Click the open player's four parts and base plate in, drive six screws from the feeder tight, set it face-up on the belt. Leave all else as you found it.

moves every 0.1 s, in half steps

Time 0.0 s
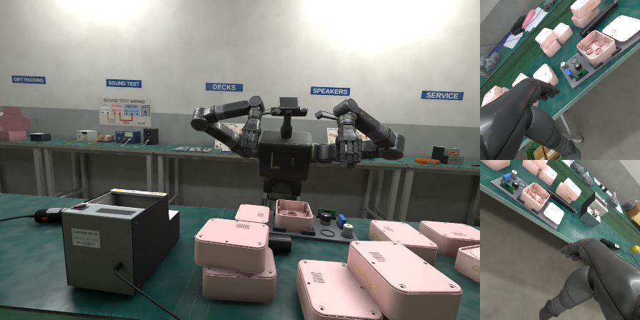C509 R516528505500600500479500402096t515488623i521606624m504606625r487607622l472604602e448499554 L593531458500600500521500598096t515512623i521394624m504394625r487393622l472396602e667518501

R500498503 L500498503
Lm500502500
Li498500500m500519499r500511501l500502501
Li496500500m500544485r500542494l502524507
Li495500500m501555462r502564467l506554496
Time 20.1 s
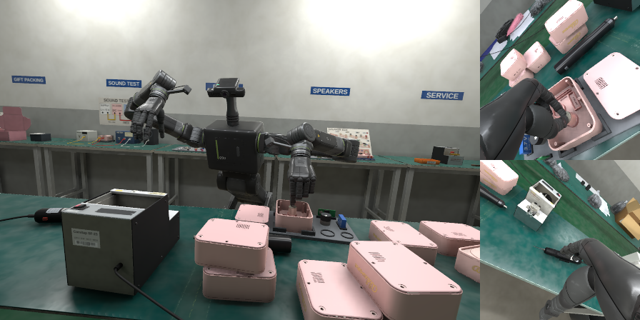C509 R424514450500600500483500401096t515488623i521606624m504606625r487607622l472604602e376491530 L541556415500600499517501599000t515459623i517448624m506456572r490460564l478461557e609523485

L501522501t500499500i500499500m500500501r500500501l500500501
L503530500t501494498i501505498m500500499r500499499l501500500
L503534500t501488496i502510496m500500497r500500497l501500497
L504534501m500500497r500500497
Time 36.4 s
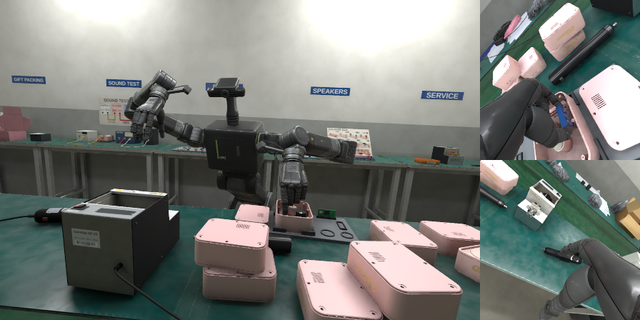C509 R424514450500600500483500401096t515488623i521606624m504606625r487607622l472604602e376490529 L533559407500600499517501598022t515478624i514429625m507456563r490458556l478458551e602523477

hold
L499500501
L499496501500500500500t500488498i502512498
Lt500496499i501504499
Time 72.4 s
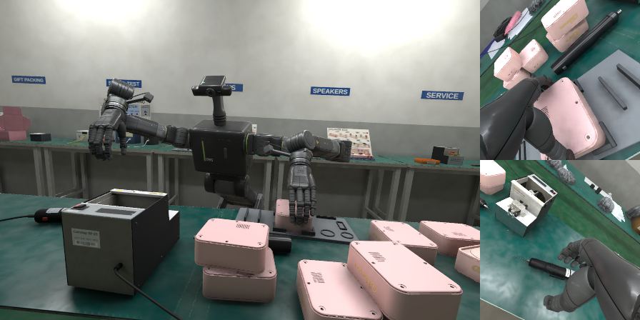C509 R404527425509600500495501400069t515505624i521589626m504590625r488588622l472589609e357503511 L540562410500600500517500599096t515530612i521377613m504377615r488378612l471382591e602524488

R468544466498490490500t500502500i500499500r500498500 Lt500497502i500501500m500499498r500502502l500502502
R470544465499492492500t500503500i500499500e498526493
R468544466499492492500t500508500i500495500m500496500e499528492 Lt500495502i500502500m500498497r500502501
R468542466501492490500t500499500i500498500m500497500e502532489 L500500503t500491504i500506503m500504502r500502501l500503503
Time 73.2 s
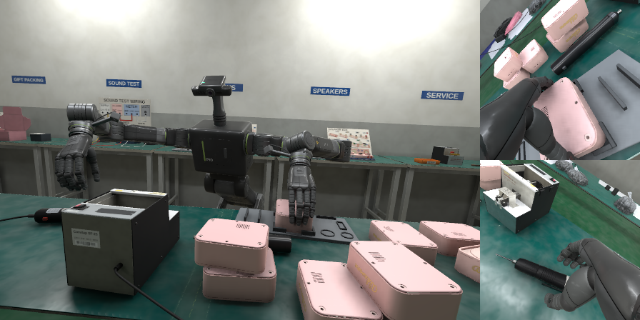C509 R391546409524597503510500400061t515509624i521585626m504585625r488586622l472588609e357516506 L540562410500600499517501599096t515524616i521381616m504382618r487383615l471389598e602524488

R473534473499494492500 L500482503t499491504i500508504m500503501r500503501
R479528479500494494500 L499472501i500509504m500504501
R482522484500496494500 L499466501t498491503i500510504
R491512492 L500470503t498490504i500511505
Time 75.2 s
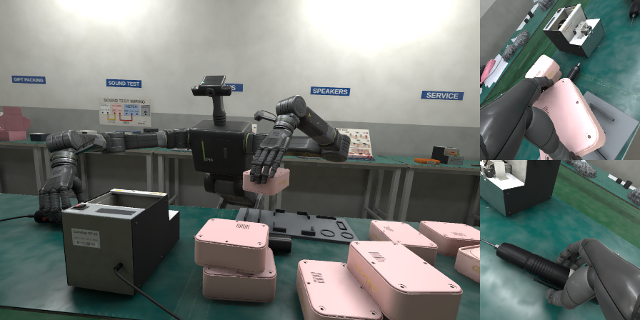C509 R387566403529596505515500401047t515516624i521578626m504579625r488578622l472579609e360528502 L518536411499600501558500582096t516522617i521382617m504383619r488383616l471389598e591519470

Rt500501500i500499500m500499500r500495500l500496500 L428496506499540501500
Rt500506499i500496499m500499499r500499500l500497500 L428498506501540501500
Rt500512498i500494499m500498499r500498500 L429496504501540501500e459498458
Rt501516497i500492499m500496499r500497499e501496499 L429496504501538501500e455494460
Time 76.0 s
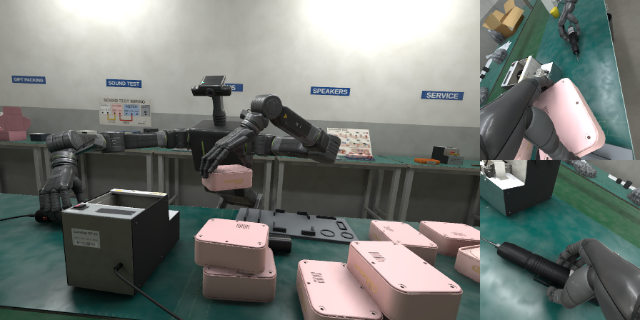C509 R386566403529596505515500401041t516520624i521575625m504575625r488575621l472574609e360527503 L490536412499600503591500542096t515522617i521383617m504383619r488383615l471389598e574518454

R500488503m500496499l500499500 L429498504500540500500
R500478503 L429498504500540503500t498482506
R500468503497500500500 L431496506500538503500
R503452503493496507500 L431500506499538501500e426498469
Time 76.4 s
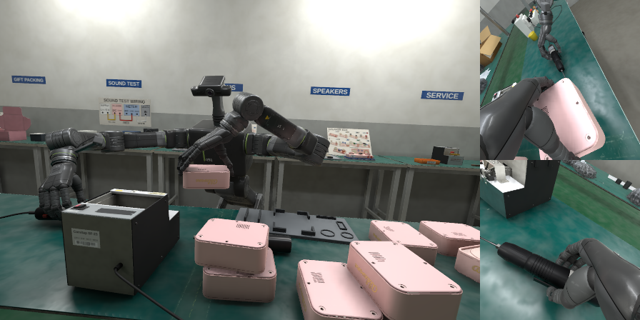C509 R386565403529596505515500401041t516519624i521575625m504575625r488575621l472574609e359526503 L476536412498600503599501515096t514523617i521383617m504383619r488383615l471389598e560519447

R503440503490492515500 L432512507500538500500e425500473
R504426504486488519500 L439536505501534501500e434514478
R506420505483484522500 L449558503500530503500t499482506m500508502r500506503
R509422505482484527500 L472578502499518501500
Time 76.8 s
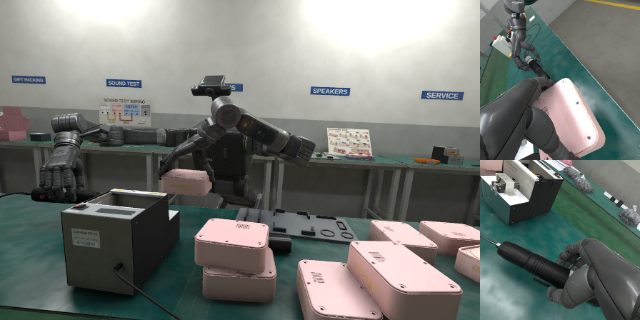C509 R386551404517599497523493403041t516519624i521575625m504575625r488575621l472574609e359520504 L461543413499600504599502487096t514523617i521383617m504384619r488383616l471389598e547522443

R510428504482484527500 L490582502
R513432503482484527500 L500580503r500508503
R514438505482484527500t499516497e502470504 L503570503
R514442505482482527500e502470504 L501550501e503522503
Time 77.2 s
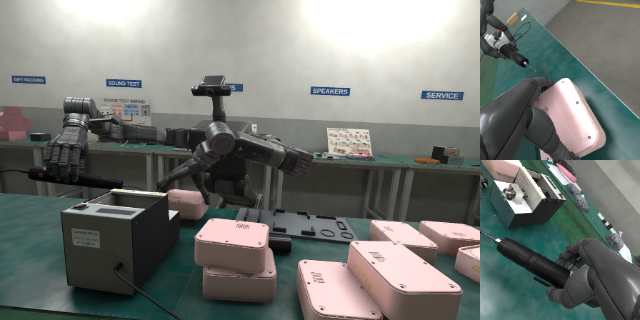C509 R388538403499599486536487408041t516519624i521575625m504575625r488574621l472573609e358514505 L460559413499600504599502484096t515523617i521383617m504384619r488384616l471389598e548531443

R512444505482482527500e503474503 L501528501500500500500
R512444505482484527500e503478503 L500510503t498483505
R512444505482484527500e503482503 L502508504t499486505i500513505m500506501r500506502
R512446505482484527500e503482503 L501504501t499496502i500504502m500502501r500502501
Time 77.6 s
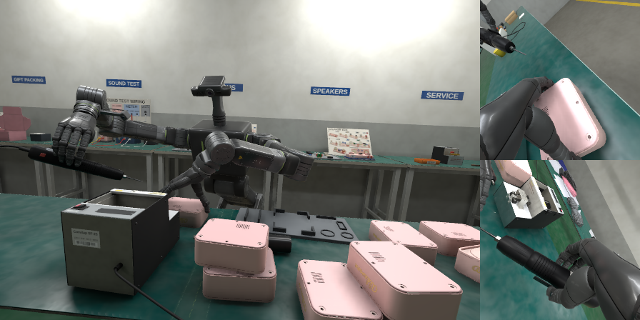C509 R389529403485595474547484413041t516519624i521575625m504575625r488574621l472573609e358509506 L460564413499600504599502484096t516523617i521383617m504384619r487384616l471389598e549532443

R512442505480484525500e503480503 Lt499501500i500499500m500499500r500499500l500499500
R512446505480484525500e502482504 Lt497501499i500499499m500499499r500499499l500498499
R513448503482484527500t498518496i500491498m500494498l500499500e503484503 Lt499502499i500499499m500498498r500498498l500498498
R513448503482484527500e503486503 L501496501t501503498i500499499m500498498r500498498l500497497
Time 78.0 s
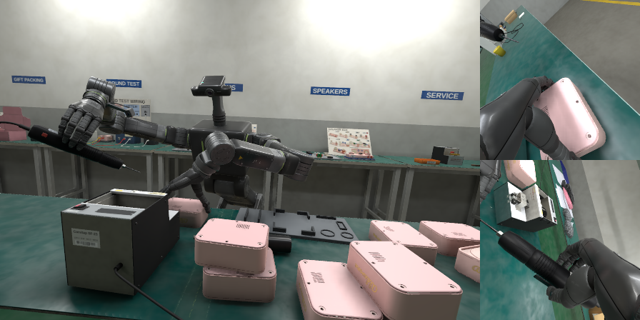C509 R391517403470585457562483423039t516520624i521573625m504575625r488574621l472573609e358505508 L460565413499600504599501484096t517525616i521380615m504382618r487382615l471388597e549532443

R514446505482482527500e503486503 L501488501t498506496i500495496m500494496r500494495l500493494
R516446506482482527500l500499500e504484501 L500460503t497507494i500493494m500494496r500493494l499491492
R520452504482484527500t500515497i499490499m500496500r500499500e506484500 L500432503t498505495i500495495
R524460500482484527500t502506499i499495500m500497501l500499500e507484498 L507402498500498500500t500501498i500499499r500497498
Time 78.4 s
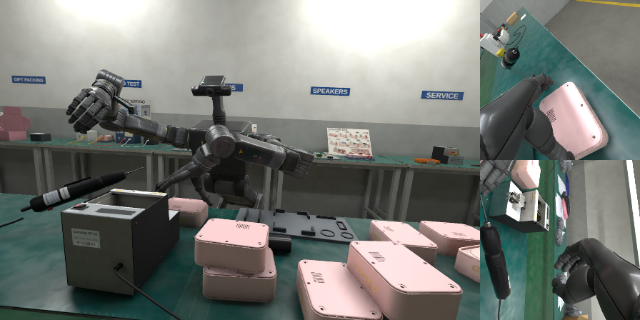C509 R394506403461572443573487433016t514536621i521565624m504569624r488573621l472572609e359501509 L460558413499600504599502484096t515533611i521374610m504375613r487375609l471380589e548529443

R530466497483484525500t501491504i500504502m500501502r500499501l500498500e508492494 L518396495501492501500t500496503i500503503m500503503r500502502l501504504
R525474496487488518500t500493504i500499502m500497501r500496501l500495500e508492494 L519424493501490501500t500491507i500509507m500505504r500509507l501505505
R516488500t500496503i500499501m500496501l500495500e505498494 L513468498t500489507i500511508m500506504r500505504l501505505
Rt500502501i500495500m500495500r500495500l500495500 Lt500493504i500505504m500506504r500505504l500504504
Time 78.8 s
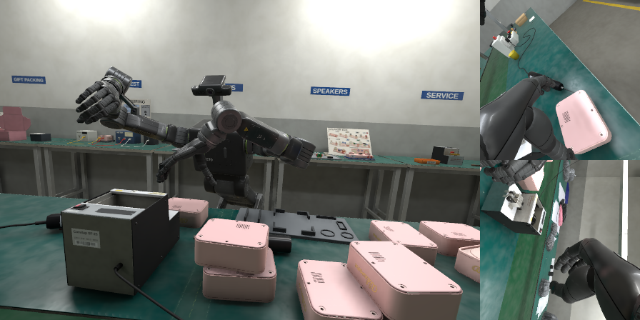C509 R398501402458562434580491440020t515530625i521565626m504567626r488569622l472568609e360499508 L463543412498600504599502488096t515525616i521381616m504380617r487381614l472384594e548522443

Rt500505500i500493500m500494500r500494500l500495500 Lt500501499i500504503m500505503r500504503
Rt500505500m500494500r500494500l500495500 Lt500503498
R500496503t500505500i500494500m500494500r500494500l500495500 Lt500501499
Rt500505500i500493500m500494500r500494500l500495500 Lt500497502
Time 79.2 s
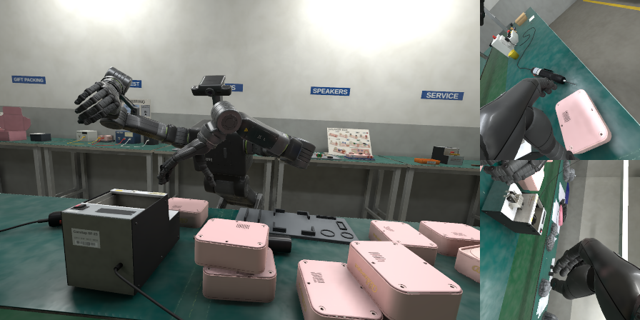C509 R398501402458562434580491440008t515536625i521558626m504560626r488562622l472562609e360499508 L463544412498600505599502488096t515525616i521385619m504384620r487384617l471387596e548522443

Rt500505500i500493500m500494500r500494500l500495500 Lt500494503i500504502m500502501
Rt500505499i500494499m500494499r500494500l500495500 Lt500500501i501500500m500500501
Rr500494500l500495500 Lt500497501i500501500m500501500
Rt500508497i500495498r500494500l500496500 Lt500501500i500498499m500499500
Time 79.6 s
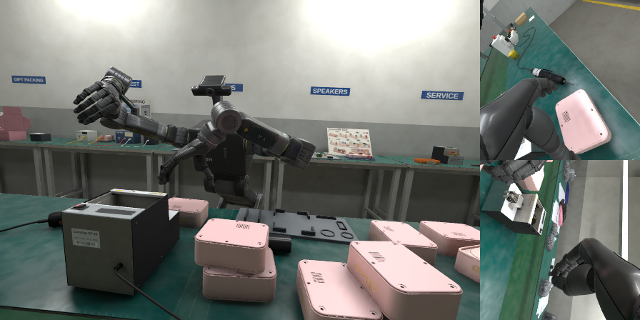C509 R398501402458562434580491440000t515541624i521552626m504553625r488555622l472555609e360499508 L463544412498600504599502488096t515522618i521386619m504385620r487384617l471387596e548522443

Rt500506498
Rt500505499i500496499m500501500
Rt501504499
hold
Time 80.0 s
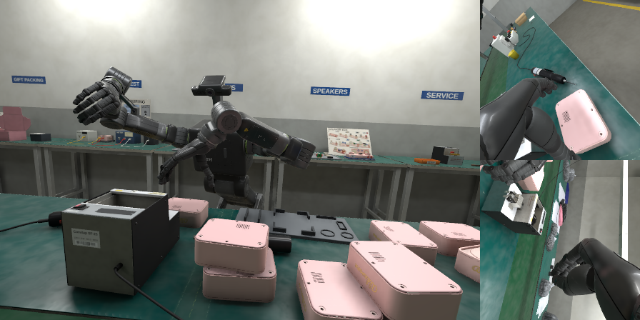C509 R398501402458562434580491440000t515542624i522552626m504553625r488551622l472553609e360499508 L463544412498600504599502488096t515522618i521385619m504384620r487384617l471387596e548522443

hold
hold
hold
R500506503505502494500t501500500i499500500m500503501r500503500l500503501 L518496495501490501500
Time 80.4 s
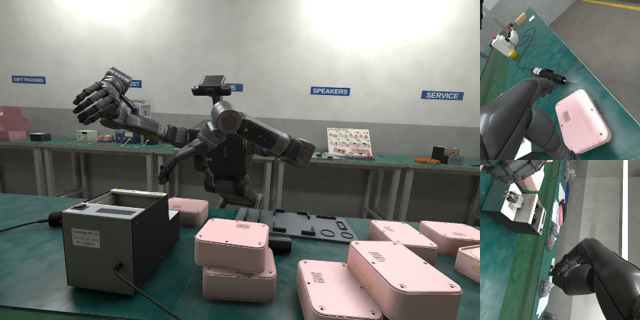C509 R398501402458562434580491440000t515542624i522552626m504553625r488551622l472553609e360499508 L463544412498600505599502489096t515522618i521385619m504384620r487384617l471387596e548522443

R500516503512504489500t500487502i500513502m500515502r499512501l497513503 L537494485503482503500
R500526503517506483500t500472501i501527501m500522501r499529501l499528501 L554492476503472503500
R501530501521508479500t500469500i500530499m500524500r500531499l501525500 L561492474503468505500
R499532501524510476500i500522498m500519499l501519498 L565490472503464505500
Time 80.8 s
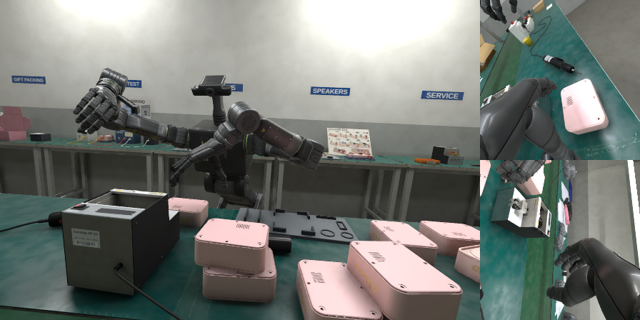C509 R398507402463573443576489436040t515519626i522574627m504574626r487576623l471577611e361500507 L472543407495600506600505506096t515522618i521385619m504384620r487384617l471387596e557523446

R497532503524510476500i499511498l502511498 L568490472504464504500
R496532502524510476500 L566490471504464504500e547496523
R496534502523510477500r500501500 L565492472504466504500e545494524
R496532502523508477500m500501500 L566490471504466504500
